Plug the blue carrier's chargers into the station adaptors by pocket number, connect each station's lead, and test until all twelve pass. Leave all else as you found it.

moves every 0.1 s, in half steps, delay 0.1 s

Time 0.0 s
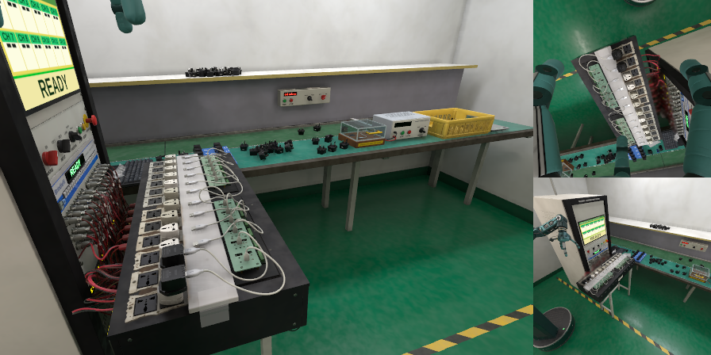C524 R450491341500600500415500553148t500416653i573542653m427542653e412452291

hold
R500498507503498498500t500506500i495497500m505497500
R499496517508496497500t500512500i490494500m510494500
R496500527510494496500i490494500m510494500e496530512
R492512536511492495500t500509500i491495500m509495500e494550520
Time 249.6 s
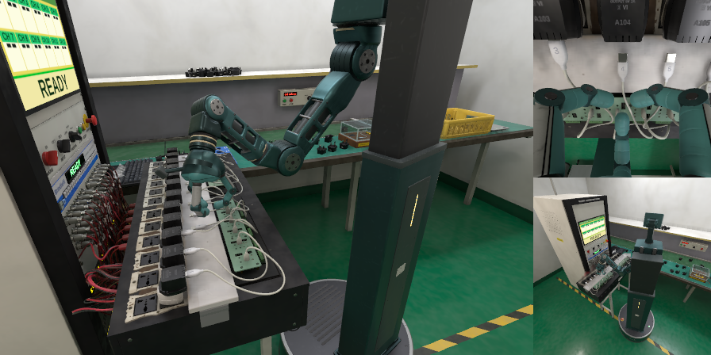C524 R462592401506600500521499598023t500480636i517510637m483510636e509571444

R485536498498500489500
R492530498498500494500
R496524498
R497518499
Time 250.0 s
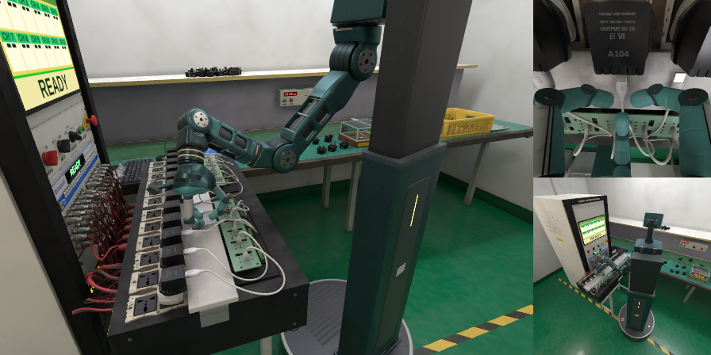C524 R459600400513599499521498598023t500480636i517510637m483510636e508571444

R497514499
hold
R500504500
hold
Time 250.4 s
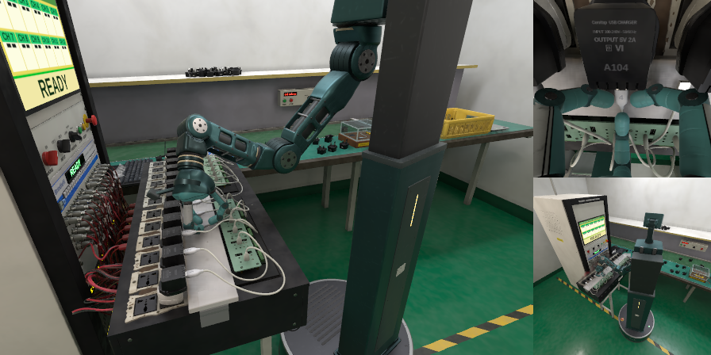C524 R458602400513599498521499598023t500480636i517510637m483510636e509571445

hold
Rt500503500i497498499m502499500
Rt500502499i498499498m502499499
Rt500503498i496498497m503498498
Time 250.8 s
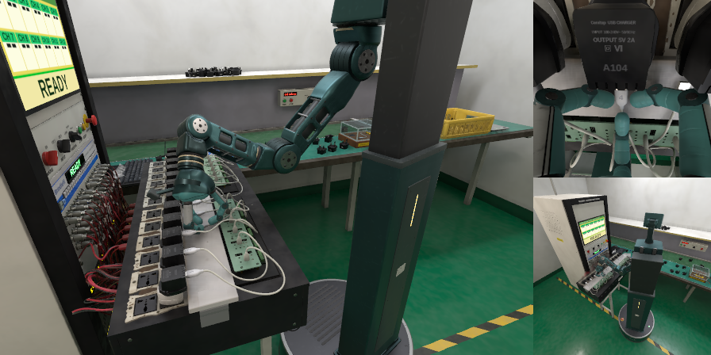C524 R458602400513599498521499598020t500482636i516509636m484509636e509571445

Rt500502499i497498498m503498498
Rm502499499
Ri498499499
hold
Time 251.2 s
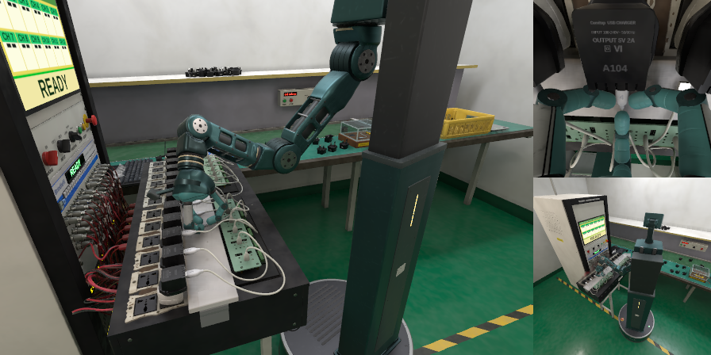C524 R458602400513599498521499598017t500482636i515509636m486508634e509571445

Ri498499499
hold
hold
R502498499t500502499i497498498
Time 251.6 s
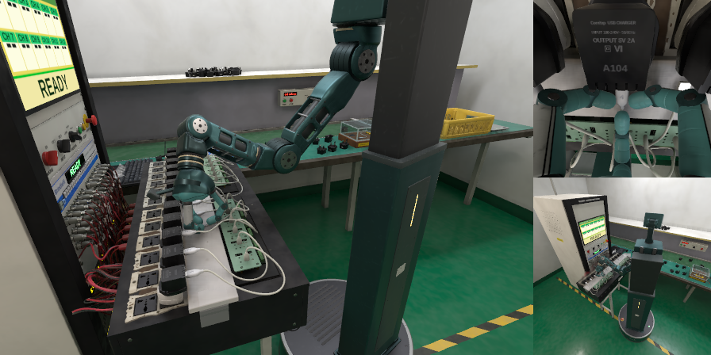C524 R458602400513599498522499598017t500483636i515509636m486508634e509571445

R502494499t500503499i496498498m502499500
R502488499500500504500t500503498i495497497m502499499
R500484500499504510500i496498497
R500486500496506517500t500502499i497498499m499501501
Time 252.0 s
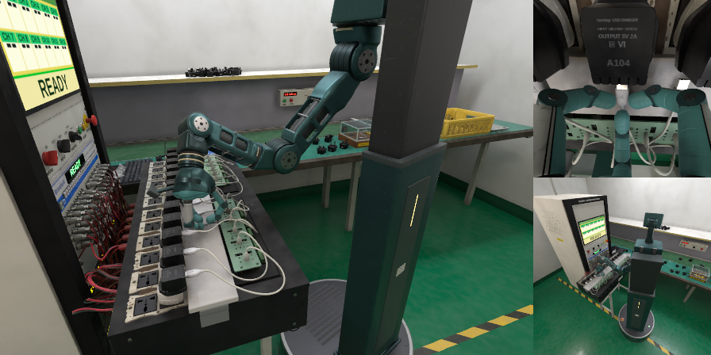C524 R458600400510600498523500597016t500483636i515509636m488507634e510572445

R501488497495508522500m499501501
R501488497495510525500
R501488497496510527500
R501490497496510524500
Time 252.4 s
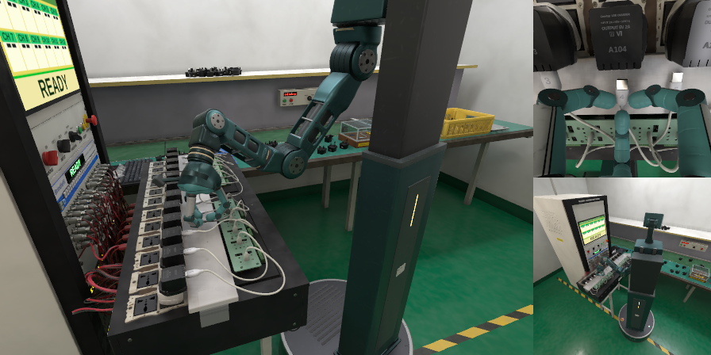C524 R458597399492600494528508596017t500483636i515509637m487508635e516577446

R501490497497508521500t500501499i498499498
R498494497497506514500
R496498498
R497500499t500502499i497498498
